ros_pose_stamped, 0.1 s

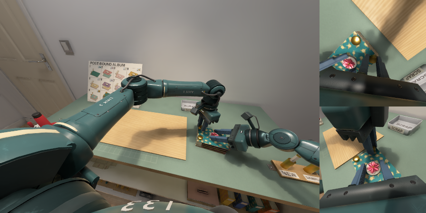R 513 -26 58, 20 80 -56, 97 -23 1, 40. L 536 40 56, 0 0 -100, 69 72 0, 21. Base. Head 29 36. Camera 106 43 455, 71 39 -59, 49 -87 0
right_pose: {position: {x: 0.5133, y: -0.0262, z: 0.0578}, orientation: {x: -0.693, y: -0.550, z: -0.369, w: 0.285}}
right_gripper: {position: 0.0402}
left_pose: {position: {x: 0.5362, y: 0.0403, z: 0.0560}, orientation: {x: -0.371, y: -0.929, z: 0.000, w: 0.001}}
left_gripper: {position: 0.0208}
base: {forward: 0.0000, left: 0.0000, turn_left: 0.000}
head: {pan: 0.507, tilt: 0.629}

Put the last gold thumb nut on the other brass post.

right_pose: {position: {x: 0.5137, y: -0.0260, z: 0.0578}, orientation: {x: -0.693, y: -0.549, z: -0.368, w: 0.288}}
right_gripper: {position: 0.0305}
left_pose: {position: {x: 0.5362, y: 0.0404, z: 0.0551}, orientation: {x: -0.371, y: -0.929, z: 0.000, w: 0.001}}
left_gripper: {position: 0.0358}
base: {forward: -0.0002, left: 0.0002, turn_left: 0.000}
